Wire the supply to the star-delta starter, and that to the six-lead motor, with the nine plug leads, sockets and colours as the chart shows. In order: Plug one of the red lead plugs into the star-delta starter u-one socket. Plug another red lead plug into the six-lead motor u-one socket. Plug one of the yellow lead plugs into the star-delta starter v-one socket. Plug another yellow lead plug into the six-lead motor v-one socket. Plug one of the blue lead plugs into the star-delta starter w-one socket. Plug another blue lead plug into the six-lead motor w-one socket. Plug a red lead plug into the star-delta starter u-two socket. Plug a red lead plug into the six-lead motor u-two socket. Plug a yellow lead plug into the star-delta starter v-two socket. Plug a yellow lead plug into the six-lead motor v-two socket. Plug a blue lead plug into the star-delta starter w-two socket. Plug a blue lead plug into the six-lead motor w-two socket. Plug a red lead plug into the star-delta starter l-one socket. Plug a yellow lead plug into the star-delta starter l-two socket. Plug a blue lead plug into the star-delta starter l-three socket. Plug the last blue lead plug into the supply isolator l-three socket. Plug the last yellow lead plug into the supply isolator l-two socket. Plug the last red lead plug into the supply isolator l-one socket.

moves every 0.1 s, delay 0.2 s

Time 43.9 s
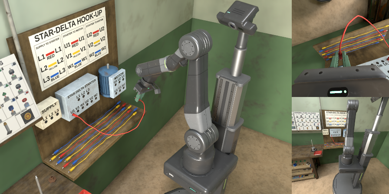C535 R488728572464592514434485427011e548615503

R465513523508495500500
R474510516
R482508510502499501500
R489505506
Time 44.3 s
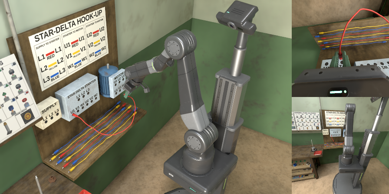C535 R471733585462589524444499417011e535619513

R494503503
hold
hold
hold
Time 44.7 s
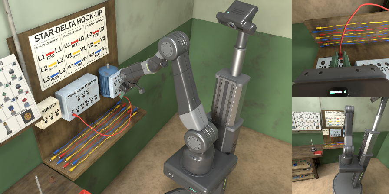C535 R466735588461589526444500417011e530622517

R497499501
R493499504
R492499504
R493499504
R494499504
